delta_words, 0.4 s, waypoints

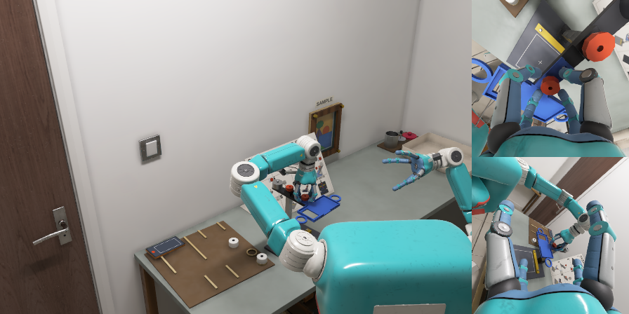R 535 848 1462, -95 7 -30, -30 -1 95, 126, tips 0 -73 123, 72 0 123, 0 72 123, -72 0 123. L 235 1008 1559, -1 100 3, -64 -3 77, 41, tips 0 27 123, 27 0 123, 0 -27 123, -27 0 123. Base. Camera 1253, -1 47 88, 100 3 0

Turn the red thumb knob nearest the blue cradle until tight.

R right 0 tipaway 0 L right 0 ccw 49 tipright 1 close 1t500499500i500500500m500500500r500500499 B500500500
